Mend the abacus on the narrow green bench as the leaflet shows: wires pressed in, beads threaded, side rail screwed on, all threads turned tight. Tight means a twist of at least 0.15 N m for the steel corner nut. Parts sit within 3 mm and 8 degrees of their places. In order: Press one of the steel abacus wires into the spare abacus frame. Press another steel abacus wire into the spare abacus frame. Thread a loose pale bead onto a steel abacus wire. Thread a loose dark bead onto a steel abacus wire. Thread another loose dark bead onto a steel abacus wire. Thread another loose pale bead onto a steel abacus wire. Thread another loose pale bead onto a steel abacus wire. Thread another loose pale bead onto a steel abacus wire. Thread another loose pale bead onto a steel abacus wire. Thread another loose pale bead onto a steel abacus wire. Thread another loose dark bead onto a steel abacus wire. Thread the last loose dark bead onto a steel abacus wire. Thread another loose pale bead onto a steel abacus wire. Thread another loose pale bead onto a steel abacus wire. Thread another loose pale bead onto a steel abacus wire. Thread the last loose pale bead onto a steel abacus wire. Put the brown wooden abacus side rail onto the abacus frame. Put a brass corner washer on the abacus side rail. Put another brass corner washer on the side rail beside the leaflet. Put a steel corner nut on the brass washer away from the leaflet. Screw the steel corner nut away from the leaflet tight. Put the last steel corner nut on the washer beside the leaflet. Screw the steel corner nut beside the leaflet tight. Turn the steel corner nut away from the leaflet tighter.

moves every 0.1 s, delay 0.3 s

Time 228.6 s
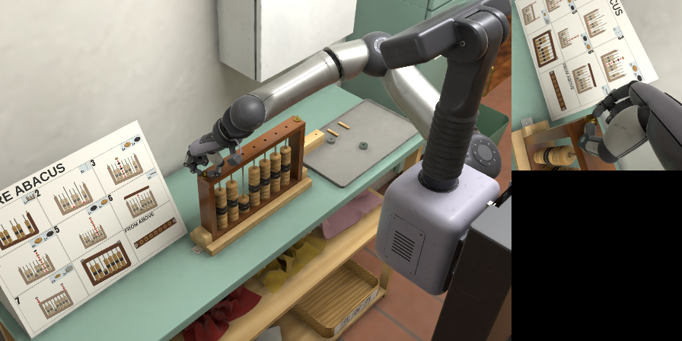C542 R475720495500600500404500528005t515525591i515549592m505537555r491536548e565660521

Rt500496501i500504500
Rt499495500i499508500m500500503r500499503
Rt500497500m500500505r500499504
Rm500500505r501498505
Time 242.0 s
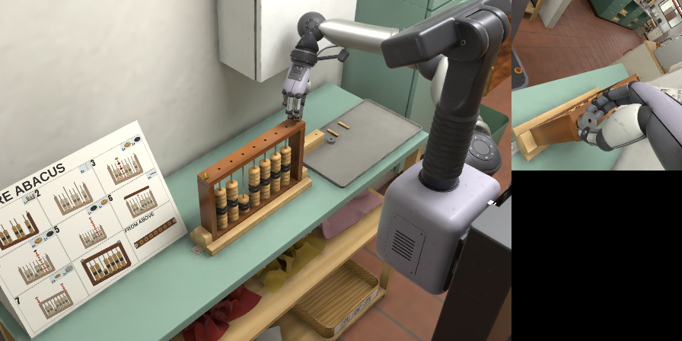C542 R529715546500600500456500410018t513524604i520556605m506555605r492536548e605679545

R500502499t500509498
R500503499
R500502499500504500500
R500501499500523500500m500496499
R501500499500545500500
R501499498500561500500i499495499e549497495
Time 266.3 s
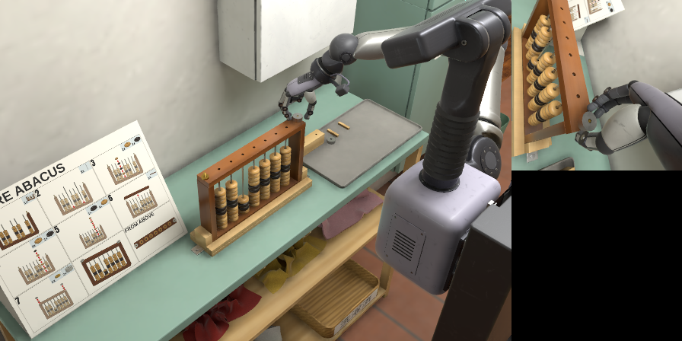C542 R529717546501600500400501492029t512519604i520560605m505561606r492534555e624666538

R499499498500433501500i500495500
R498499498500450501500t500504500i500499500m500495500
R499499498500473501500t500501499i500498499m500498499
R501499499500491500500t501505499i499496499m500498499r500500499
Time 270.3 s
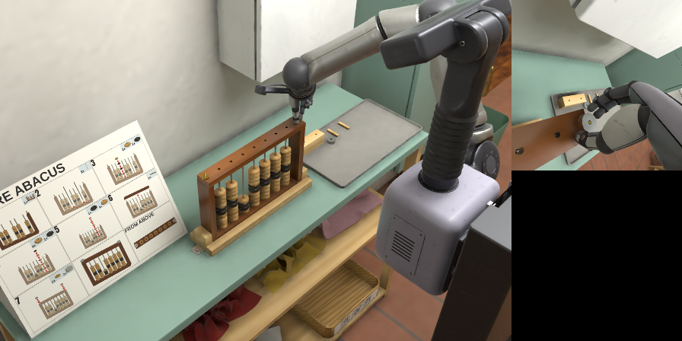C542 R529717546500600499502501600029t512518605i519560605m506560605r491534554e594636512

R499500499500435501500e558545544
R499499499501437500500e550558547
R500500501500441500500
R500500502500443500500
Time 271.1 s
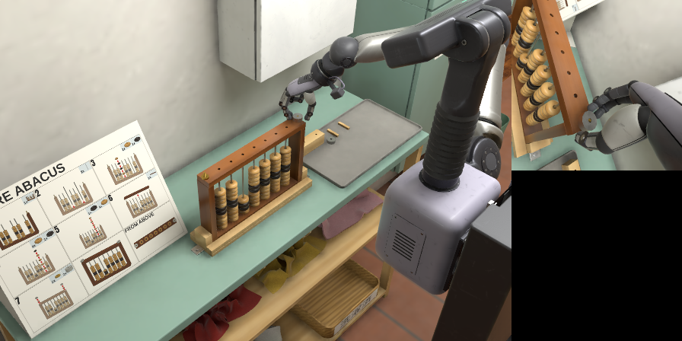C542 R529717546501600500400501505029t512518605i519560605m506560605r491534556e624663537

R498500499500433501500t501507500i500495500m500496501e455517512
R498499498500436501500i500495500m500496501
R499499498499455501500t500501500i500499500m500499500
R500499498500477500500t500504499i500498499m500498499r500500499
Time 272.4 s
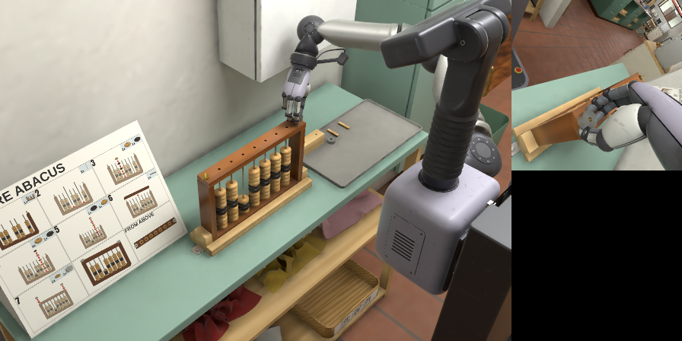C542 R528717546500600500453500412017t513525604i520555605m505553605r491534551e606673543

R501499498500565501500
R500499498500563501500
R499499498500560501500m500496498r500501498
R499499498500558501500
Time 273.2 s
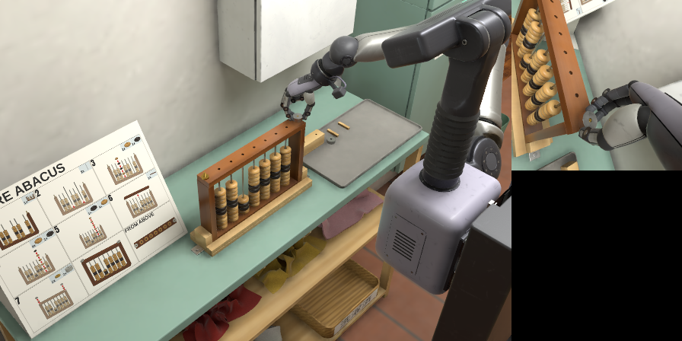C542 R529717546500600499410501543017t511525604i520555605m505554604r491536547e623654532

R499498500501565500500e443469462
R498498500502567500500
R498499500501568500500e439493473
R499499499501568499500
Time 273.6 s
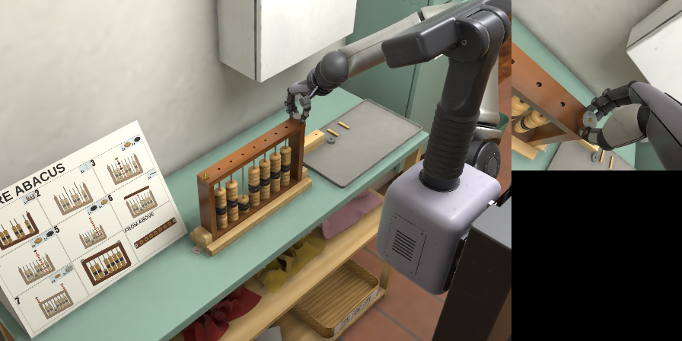C542 R529717546500600499456501590017t512525604i520556605m505554605r491537547e606638517

R499499498501567499500t503510497e445510486
R499499498501553499500t501505499i499497499m500499500
R500499499501530499500t499500500i500501500m500501500
R500499499500511500500t500498500i500502500m500502500
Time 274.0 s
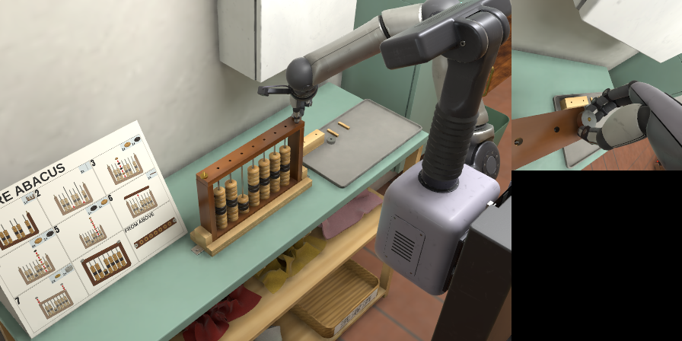C542 R529717546500600499537501593017t513525605i520556606m505553604r491537547e585637509

R501499499t500497500i500503500m500503500
Rt501497500i500504500m500504500
Rt501495500m500505500r500499502
Rr500498505
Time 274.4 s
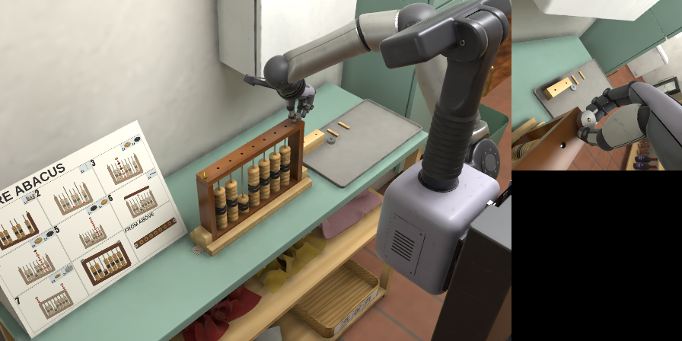C542 R529717546500600500561500580021t512523605i520558606m505555605r491537547e580639508

Rt500498500r500498505
Rm500501501r500498506
Ri500499500
R500499499500486500500
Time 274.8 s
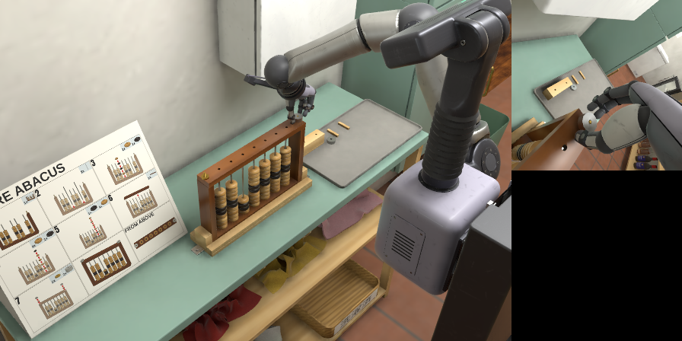C542 R529717546500600500560500580029t513518605i520561606m505560605r491535551e580639509

R500499500500463500500r500500501e527491504
R501499499500444500500
R501499499500435500500e554493516
R501499498500433500500
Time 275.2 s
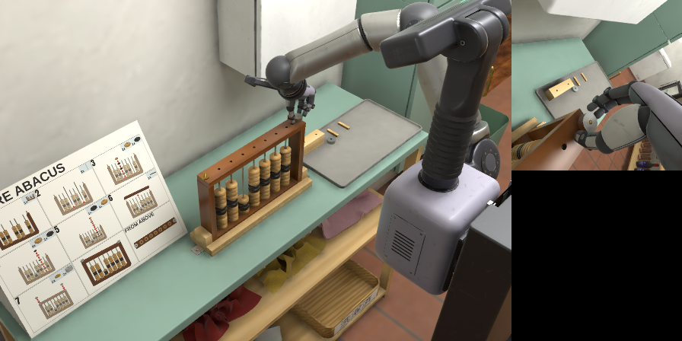C542 R528717546500600500546500589029t513518605i520560606m505560606r491534555e583637509

R500500499500433500500e562512530
R500500499500434500500
R500500499500436500500e558537542
R500499499500439501500e553554548
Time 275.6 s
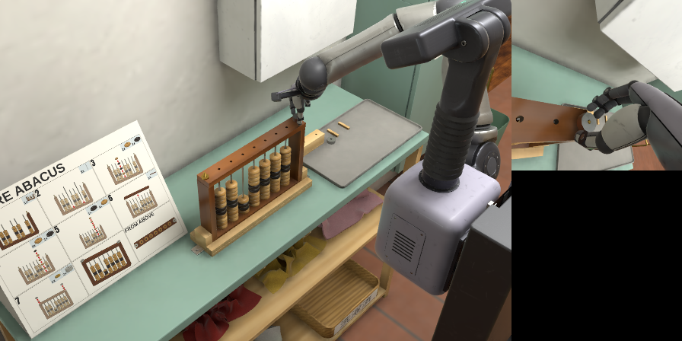C542 R529717546500600499467501594029t513518605i520560606m505560606r491534555e603637516

R499500500500442501500
R500500501500445501500e527556535
R499500501501445500500
R499499500501444500500
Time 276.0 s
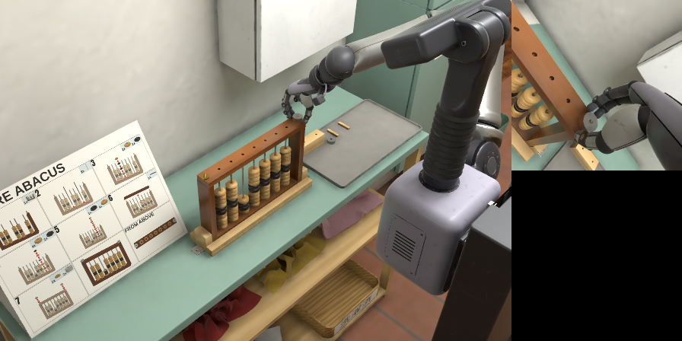C542 R529717546500600499411501545029t513518605i520560606m505560606r491534555e622653531

R499499500500441500500
R500499499500437500500
R499499499500434501500t500506500i500494500m500494500
R498499498500432501500e451515510
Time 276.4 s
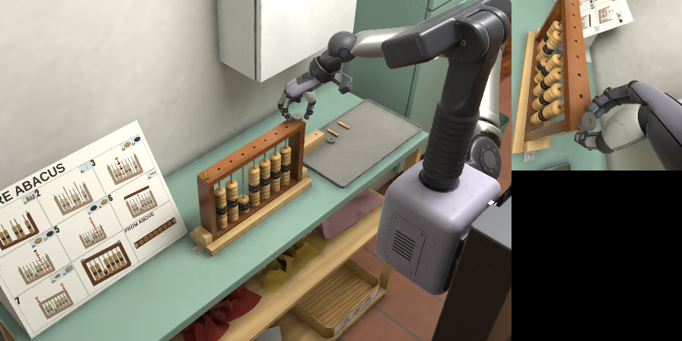C542 R529717546501600500402501479029t513518605i520560606m505560606r491534555e623667539

R498499498499444501500t500506500i500494500m500494500
R499500498499467501500t500502499i499498499m500499499
R500500499500487500500t500506498i499497499m500499499r500500499
Rt501510497i499495498m500497498r500500497
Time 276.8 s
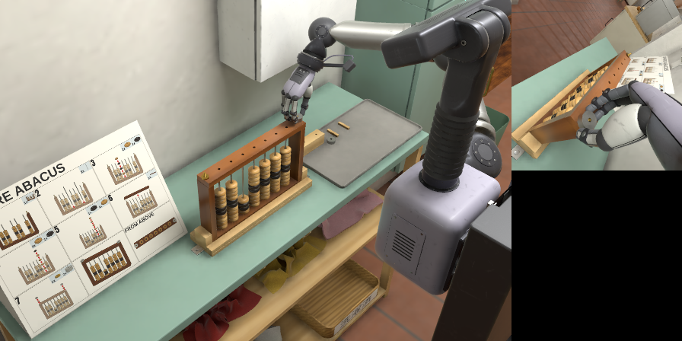C542 R528717546500600500446500416020t513523605i520556606m505555606r491534555e608673543

R501499498i499494498
R500499498500500500500t501510497i499492498m500496498
R500499499500512500500r500500498
R501499499500535500500m500497499r500500498
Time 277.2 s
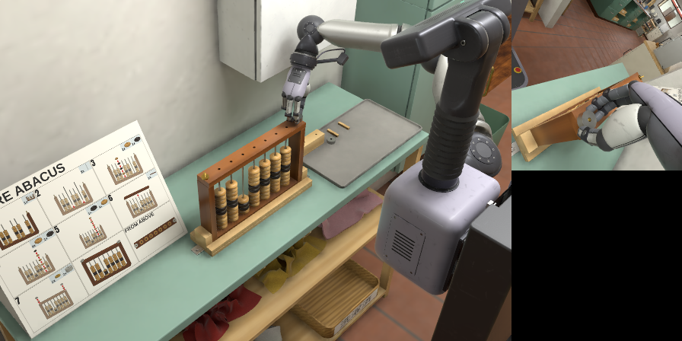C542 R528717546500600500456500410017t513525604i520556605m505554604r491534553e605673543

R501499499501555500500r500500498
R502499498501565500500r500500498
R501499498500565501500e541484487
R500499498500563501500t502509498r500501498
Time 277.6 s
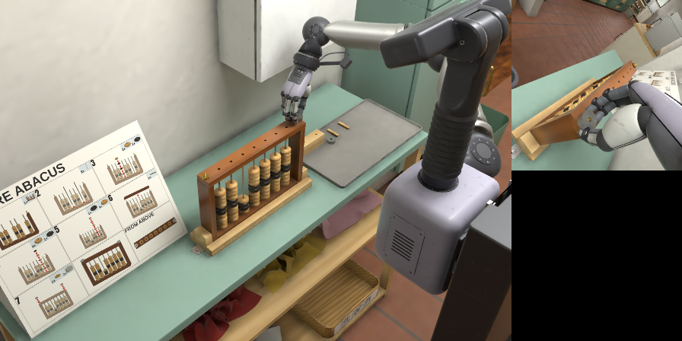C542 R529717546501600500429501430016t512525604i520556605m505553604r491534550e613672543

R500499498500560501500
R500499498500558501500
R500499498500557501500
R500499498501557501500t504510497r500501499
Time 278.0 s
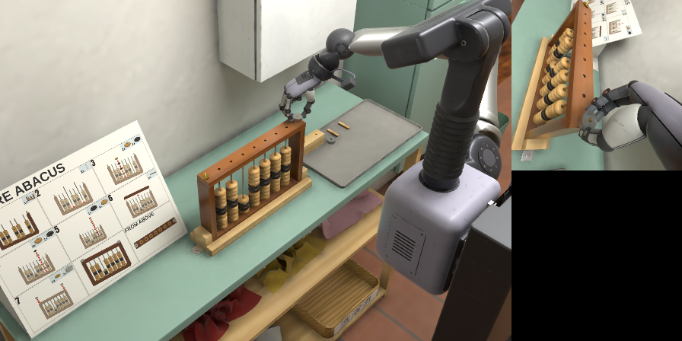C542 R529717546501600500400501501017t511525604i520555605m505553604r491534548e624663537

R500499499501558500500
R499499499501561500500e451457459
R499498499501564500500
R499498499501567500500
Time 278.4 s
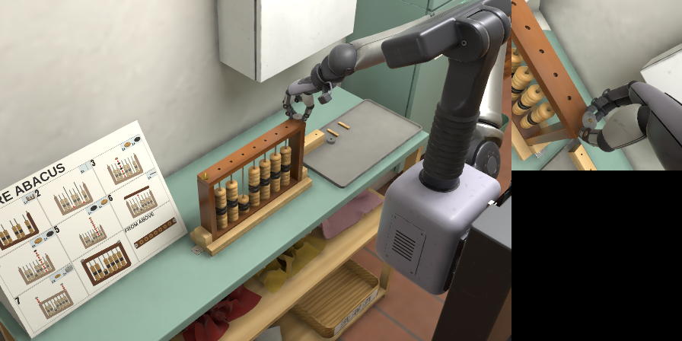C542 R529717546500600499424501565016t511525604i520555605m505553604r491535547e616644524

R499498499501568500500e439490471
R499499499501568499500
R499499499501567499500e444510485
R499499498501555499500t502505499i500497499m500499500
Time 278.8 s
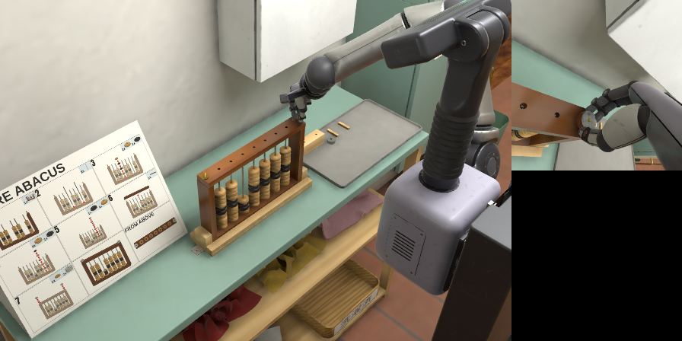C542 R529717546499600499505501600017t512525604i520555605m505553604r491536547e596635512

R499499498501533499500t500501500i500501500m500501500
Rt500499500i500502500m500502500
Rt500497500i500503500m500503500
Rt500496500i500504500m500504500
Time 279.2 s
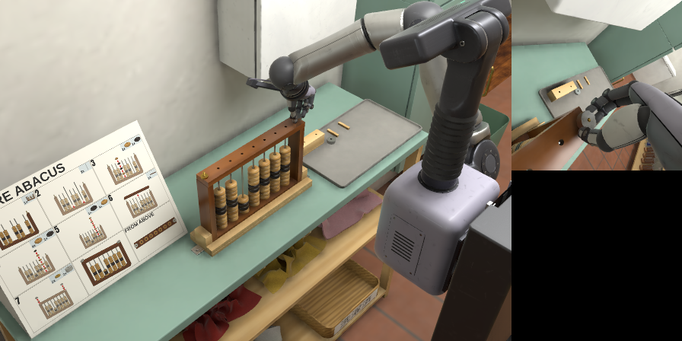C542 R529717546500600500559500581018t512524604i520556605m505553604r491536547e580638507

hold
Rt501498500r500500501
Rt501498500m500502500r500499504
R501499499500487500500m500502501r500498505
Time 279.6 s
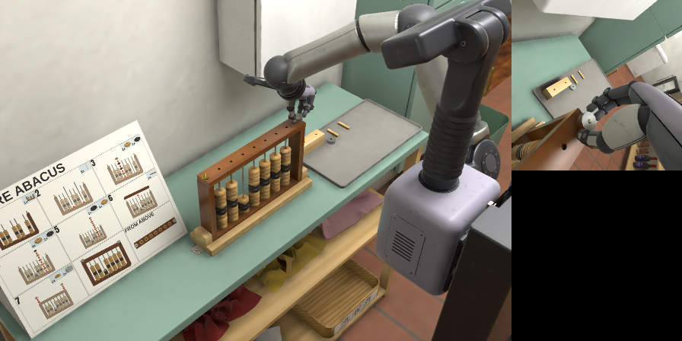C542 R529717546500600500561500579025t511521604i520560605m505557604r491536547e579639507

R501499500500465500500r500498505e527491506
R501499500500446500500r500499504
R501499499499436500500r500500503e554492517
R501499499499433500500
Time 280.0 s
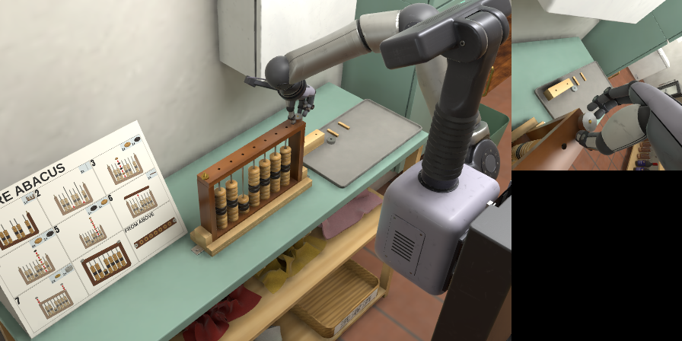C542 R529717546501600500547500588028t512519604i520560605m505560605r491534552e582637508

R500500499500432501500e562510530
R500500499500434501500r500500501
R500500498500436500500e558534541
R499500499500439500500e554553548
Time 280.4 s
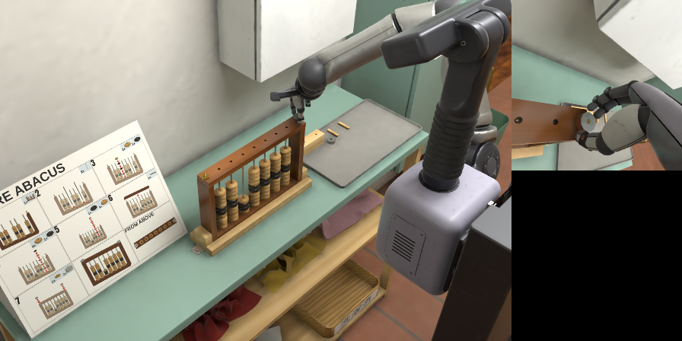C542 R529717546501600500469501595029t512519604i520560605m505560605r491534555e602636515

R499500500500442500500
R500500502500444501500e530558537
R500499501500445501500
R499499500500444500500
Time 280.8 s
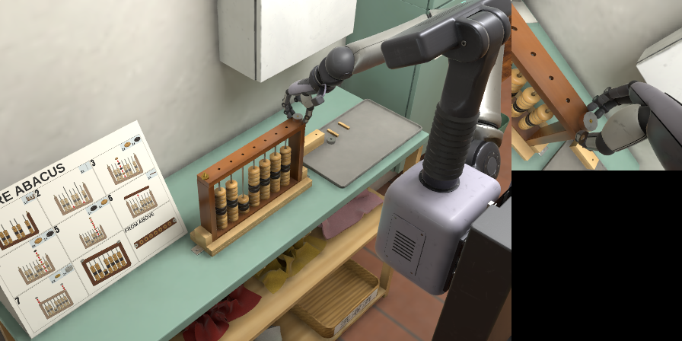C542 R529717546501600499412501547029t512519604i520560605m505560605r491534555e621652530

R499500499501442500500
R499500499500438500500
R499500499500434501500t500504500i500494500m500495500
R498499498499432501500e451516511
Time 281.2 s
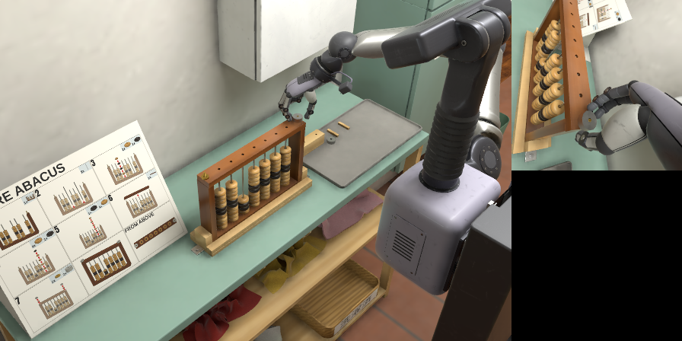C542 R529717546501600500402501481029t512519604i520560605m505560605r491534555e623667539

R498499498499442501500t500504500i500494500m500495500
R499499498499464501500t500504501i500499500m500496500
hold
Rt500501499i499496499m500499499
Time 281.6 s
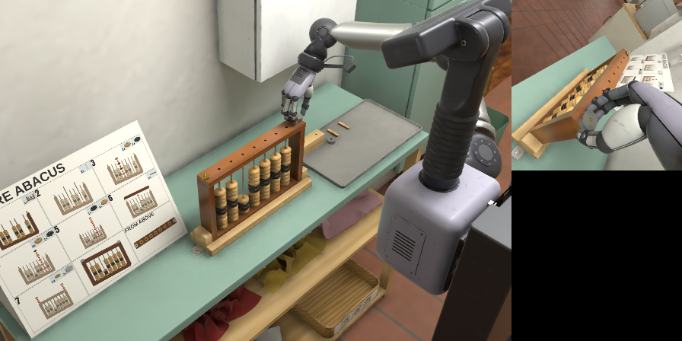C542 R529717546500600500445500417021t512522604i520556606m505555605r491534555e608673543

Rt501505498i499493498m500497498r500500498
Rt501508497i499491498m500495498
R500500499501510499500i499492498r500500497
R500500499501530499500t501507498i499493498m500497499
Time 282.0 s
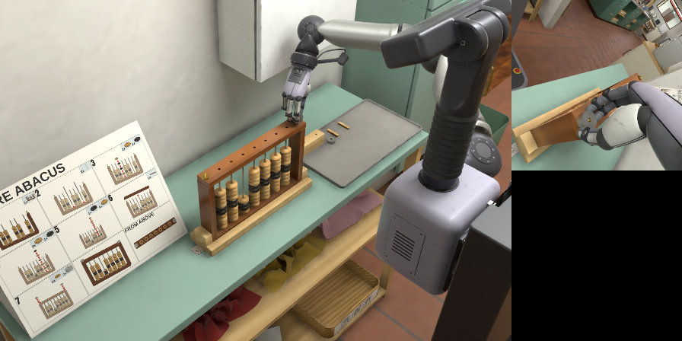C542 R529717546500600499456499410019t512524604i520556606m505554605r491534555e605673543

R501500499501550500500i499494498r500500498
R501499499501561501500r500500498
R501499499500563501500t502506499i499495499r500500498e543487489
R500499499500563501500
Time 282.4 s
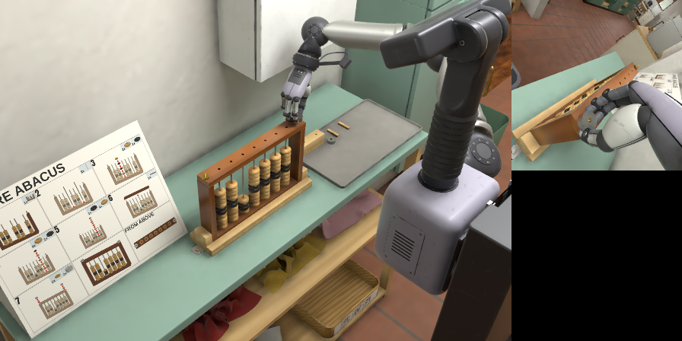C542 R528717546501600500432501427017t511524604i520555605m505553605r491534552e612672543

R500499498500561501500t503505499r500500498
R500499498500559501500r500501498
R500499498500554501500t504506499r500501498
R500499498500537501500t505506499r500501498
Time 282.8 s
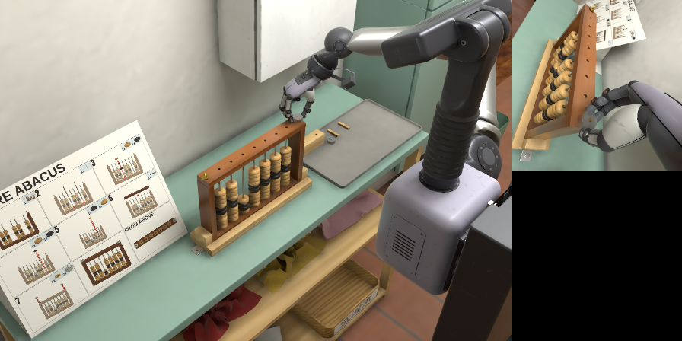C542 R529717546501600500400501504017t510524604i520554606m505553605r491534550e624664538

R499499498501519501500
R499499499
Rt507507499r500501499
hold
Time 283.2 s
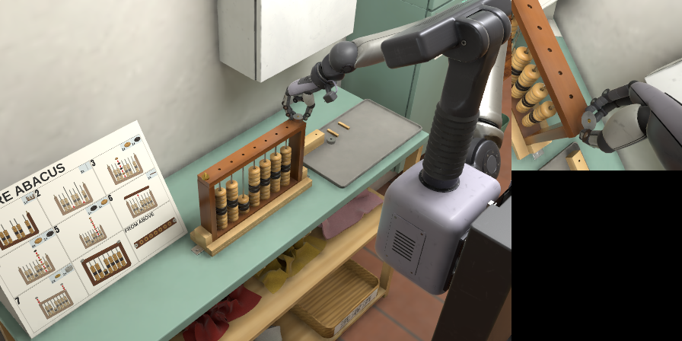C542 R529717546500600500410500543017t509524604i520554605m505553605r491535548e621651530

hold
hold
Rt504504499i499498499m500499499
Rt499500500i500499500m500500501
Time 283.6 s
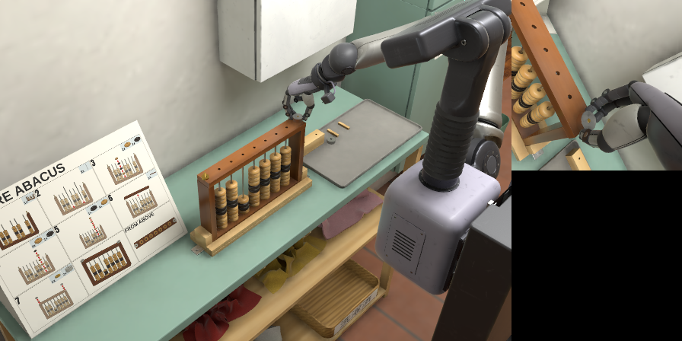C542 R529717546500600500410500544017t510524604i520554606m505552605r491536547e621651529

Rt500498500i500501500m500502500
Rt500497500i500503500m500503500
Rt501496500i500504500m500504500
Rt502493500i500508500m500508500r500499502
Rt502495500r500499504
Rt503496500r500499504
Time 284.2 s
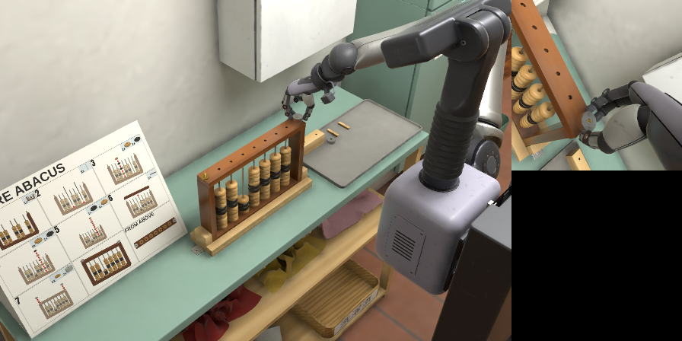C542 R529717546500600500410500544022t509521604i520556606m505555605r491536547e621651529

Rr500499505
Rm500501500r500499505
R500497499
R500493498
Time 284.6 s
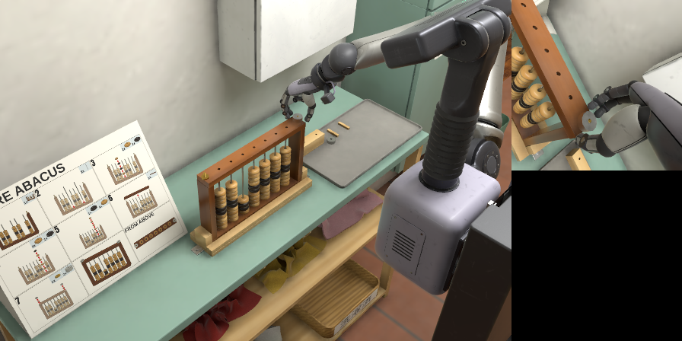C542 R529717546500600500410500544034t511516604i521563606m505562605r491535550e621650529

R500485498r500500501
R499477498
R499474499
R500478499
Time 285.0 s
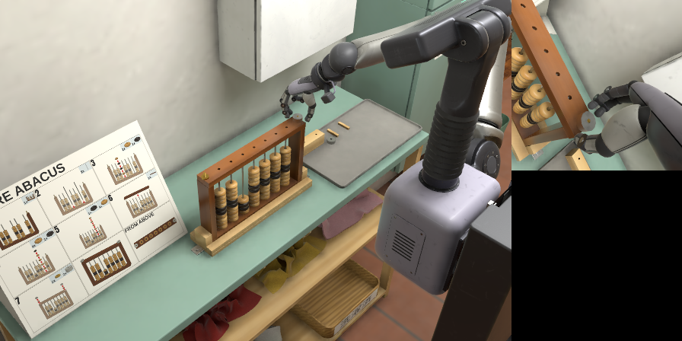C542 R529716546500600500410500544035t512515604i521564606m505563605r491534555e622650529

R500485499
hold
R499497499
hold
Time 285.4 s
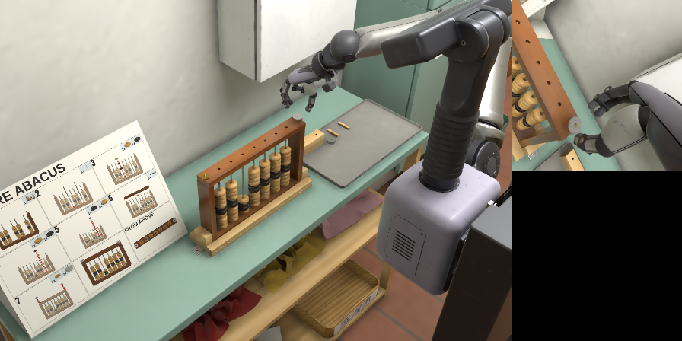C542 R529708546500600500410500544035t512515604i521564606m505563605r491534555e623649527

hold
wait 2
R498501496500500499500e499503503
R496504492499499498500e496507506
R494506488499498497500e493511511
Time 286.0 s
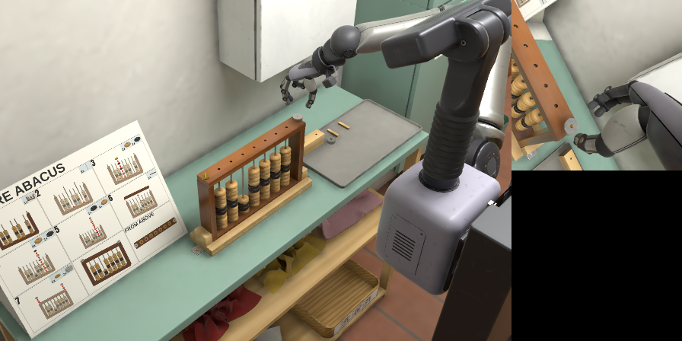C542 R529707546500600500410500544035t512515604i521564606m505563605r491534555e623649527

R492508485499498496500e491516515
R491508483499499495500e489520518
R491507484500501496500e488526520
R493504487500503497500e489530521
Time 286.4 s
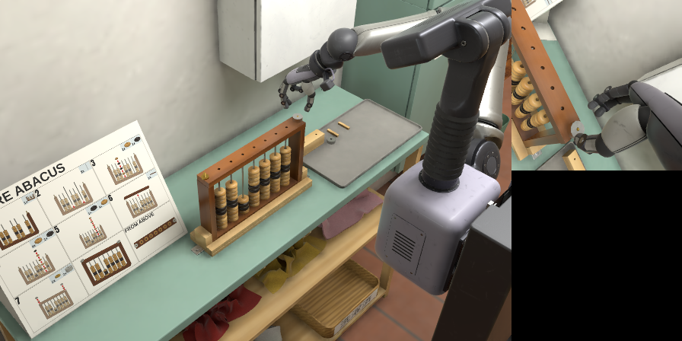C542 R527709543503600499410503543035t512515604i521564606m505563605r491534555e621652531

R495501491501506499500e491534521
R498498497501508500500e493535519
R500495503501511502500e495535516
R503493509501514503500e497533513
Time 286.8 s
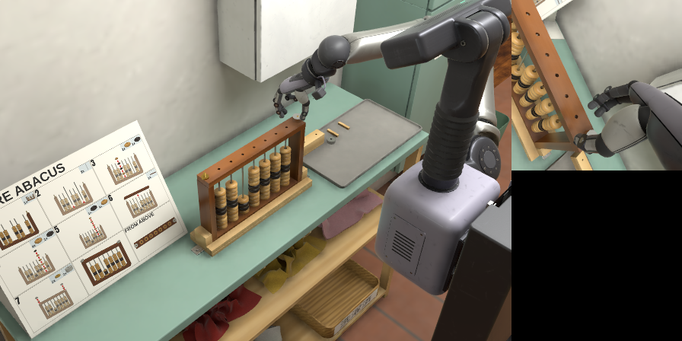C542 R525711538508600499411507545035t512515604i521564606m505563605r491534555e617662538

R506492513501516504500e501532511
R508492515501516504500e502527508
R509493515501514504500e504524506
R508495513501511503500e503519504
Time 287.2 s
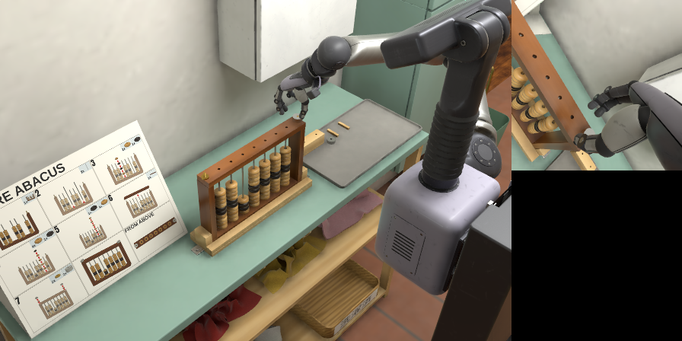C542 R526709541504600499419504559035t512515604i521564606m505563605r491534555e616674543

R506497509501508502500e502512502
R503498504
hold
hold
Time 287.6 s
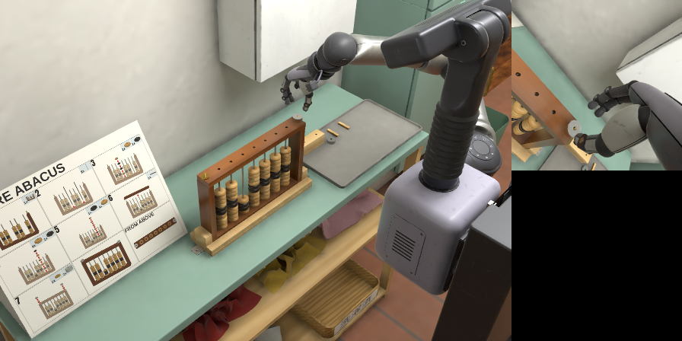C542 R528707546500600500429500571035t512515604i521564606m505563605r491534555e617681545

hold
R501501504
R503503510
R508507521
R512512531
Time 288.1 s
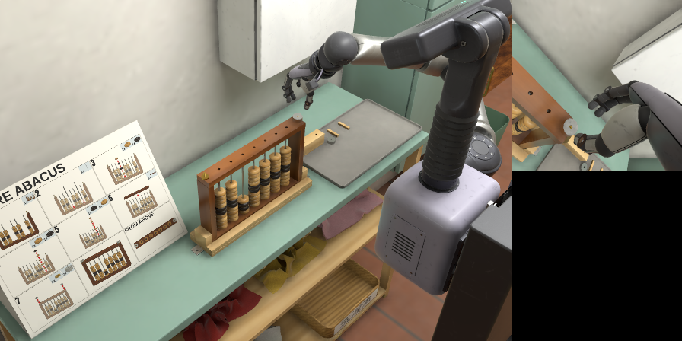C542 R529707547500600500430500572035t512515604i521564606m505563605r491534555e618682545

R517517543
R520521550
R522526552
R523533549
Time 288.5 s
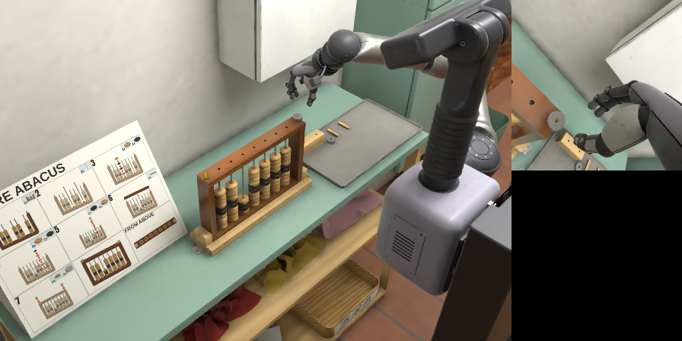C542 R533711557500600500430500571035t512515604i521564606m505563605r491534555e623684544

R524541542e521517495
R525547535e519519495
R524553527
R523556521
